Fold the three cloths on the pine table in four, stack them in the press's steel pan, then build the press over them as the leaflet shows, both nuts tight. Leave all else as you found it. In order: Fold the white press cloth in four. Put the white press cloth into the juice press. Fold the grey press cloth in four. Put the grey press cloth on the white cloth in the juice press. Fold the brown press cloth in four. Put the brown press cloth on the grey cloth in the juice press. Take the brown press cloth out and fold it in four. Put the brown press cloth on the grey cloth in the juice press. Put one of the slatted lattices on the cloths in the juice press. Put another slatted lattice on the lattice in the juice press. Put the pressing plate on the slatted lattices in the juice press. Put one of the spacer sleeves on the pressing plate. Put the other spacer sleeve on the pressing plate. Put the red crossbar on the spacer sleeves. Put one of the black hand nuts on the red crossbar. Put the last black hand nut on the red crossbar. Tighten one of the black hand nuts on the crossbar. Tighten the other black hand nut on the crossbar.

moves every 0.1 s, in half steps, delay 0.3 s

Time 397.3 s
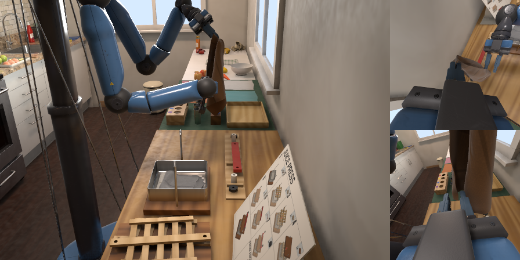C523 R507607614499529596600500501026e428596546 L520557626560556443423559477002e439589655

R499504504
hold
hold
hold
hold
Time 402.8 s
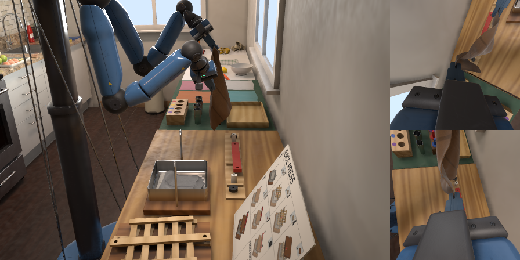C523 R514599590535576554593467488002e427596546 L520573639558574467420559490002e435591654

R506502492469506499500 L497546511518498510500
R506502492469506499500 L497548511518496510500
R504502493470508498500 L497550511518496513500
R504502493470508498500 L497550511518498513500
R503502492473506501500 L497548508517498509500
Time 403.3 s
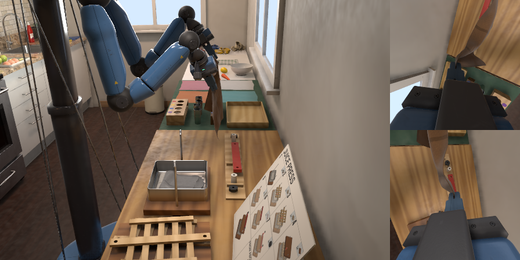C523 R516600587540587528591460492002e432595549 L520585642552583482415553497002e431592651

R503500494477504500500 L497542506514498509500
R501500496482504498500 L497534503510498507500
R501500496486504500500 L497524503508498506500
L497512503
hold
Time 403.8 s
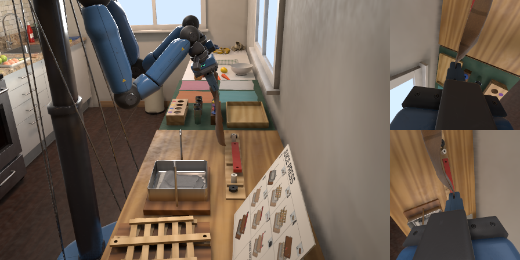C523 R517600585542591504591458497002e436594553 L519598644544590496410544502002e429592650

L500500500
hold
hold
hold
hold
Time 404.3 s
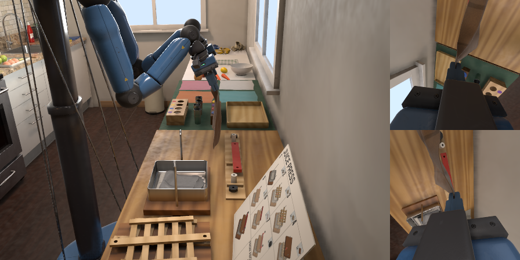C523 R518600585542591499591458497002e436594554 L519601645542591499409542502002e429593650

hold
hold
hold
hold
hold
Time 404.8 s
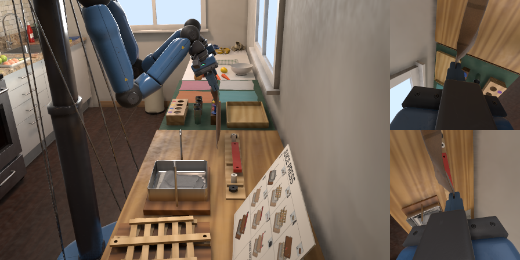C523 R518600585542591499591458497002e436594554 L519601645542591499409542502002e429593650

hold
hold
hold
hold
hold
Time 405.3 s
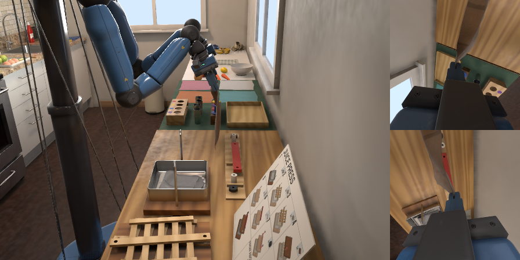C523 R518600585542591499591458497002e436594554 L519600645542591499409542502002e429593650

hold
hold
R499504499 L500504500
R497510497499500501500 L500508503500500503500
R497516494500500503500 L499514504
